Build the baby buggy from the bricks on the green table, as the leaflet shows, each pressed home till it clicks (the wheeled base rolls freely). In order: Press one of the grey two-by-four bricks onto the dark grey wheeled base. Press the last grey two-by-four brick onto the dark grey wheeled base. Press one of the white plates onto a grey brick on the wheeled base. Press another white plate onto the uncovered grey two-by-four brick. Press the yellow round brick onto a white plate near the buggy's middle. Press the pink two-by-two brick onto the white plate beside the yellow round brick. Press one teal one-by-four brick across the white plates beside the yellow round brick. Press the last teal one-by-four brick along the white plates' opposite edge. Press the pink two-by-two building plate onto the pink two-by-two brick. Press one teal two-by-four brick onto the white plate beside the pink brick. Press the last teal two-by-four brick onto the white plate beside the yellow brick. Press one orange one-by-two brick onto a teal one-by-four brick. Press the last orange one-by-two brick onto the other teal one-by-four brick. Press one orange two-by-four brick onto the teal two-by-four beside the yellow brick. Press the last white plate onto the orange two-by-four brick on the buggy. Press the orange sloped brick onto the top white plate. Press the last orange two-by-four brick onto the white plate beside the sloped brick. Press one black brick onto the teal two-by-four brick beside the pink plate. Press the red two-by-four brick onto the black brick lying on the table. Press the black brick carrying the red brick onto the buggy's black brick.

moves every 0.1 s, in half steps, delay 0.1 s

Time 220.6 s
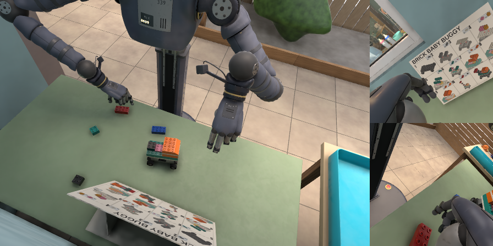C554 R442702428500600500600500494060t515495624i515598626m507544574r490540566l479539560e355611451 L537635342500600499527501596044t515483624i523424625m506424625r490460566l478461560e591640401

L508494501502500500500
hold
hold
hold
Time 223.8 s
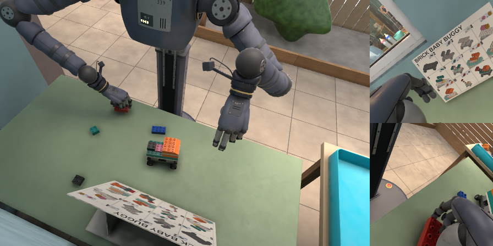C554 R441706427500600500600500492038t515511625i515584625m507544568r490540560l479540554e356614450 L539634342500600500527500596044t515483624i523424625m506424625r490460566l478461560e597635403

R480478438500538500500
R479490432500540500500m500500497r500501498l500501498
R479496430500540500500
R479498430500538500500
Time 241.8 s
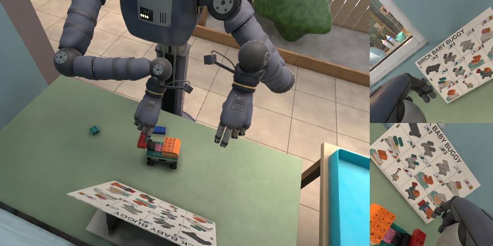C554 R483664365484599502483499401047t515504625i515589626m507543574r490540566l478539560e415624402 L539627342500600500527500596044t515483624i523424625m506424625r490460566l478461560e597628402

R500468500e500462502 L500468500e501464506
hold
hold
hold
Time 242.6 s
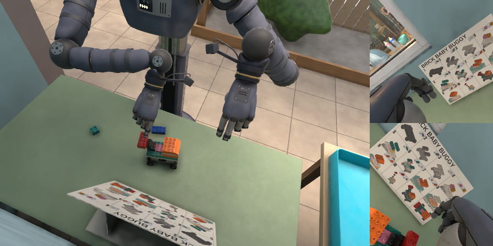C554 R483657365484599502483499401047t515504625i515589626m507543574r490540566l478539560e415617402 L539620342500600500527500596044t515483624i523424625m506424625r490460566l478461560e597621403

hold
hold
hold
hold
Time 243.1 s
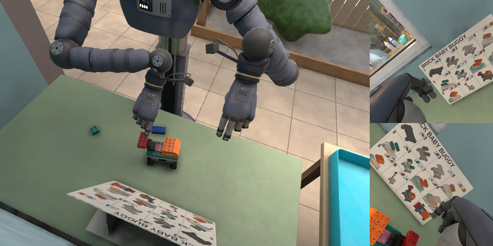C554 R483657365484599502483499401047t515504625i515589626m507543574r490540566l478539560e415617402 L539620342500600500527500596044t515483624i523424625m506424625r490460566l478461560e597621403

done
